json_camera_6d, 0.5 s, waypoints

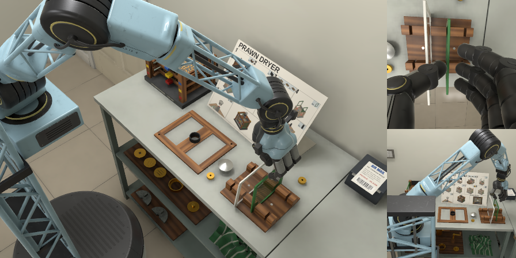R 237 103 1071, 19 63 76, 66 49 -57, 12, tips 0 -19 176, 30 17 178, 0 16 178, -30 16 178. Camera 1066, 0 -67 -74
{"arm": {"position": [0.237, 0.103, 1.071], "rotation": [0.727, -0.607, 0.320, 0.660, 0.489, -0.571], "gripper": 0.012, "thumb": [0.000, -0.019, 0.176], "index": [0.030, 0.017, 0.178], "middle": [0.000, 0.016, 0.178], "ring": [-0.030, 0.016, 0.178]}}

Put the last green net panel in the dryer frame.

{"arm": {"position": [0.235, 0.133, 1.109], "rotation": [0.724, -0.610, 0.321, 0.658, 0.471, -0.588], "gripper": 0.012, "thumb": [0.000, -0.019, 0.176], "index": [0.030, 0.017, 0.178], "middle": [0.000, 0.017, 0.178], "ring": [-0.030, 0.016, 0.178]}}
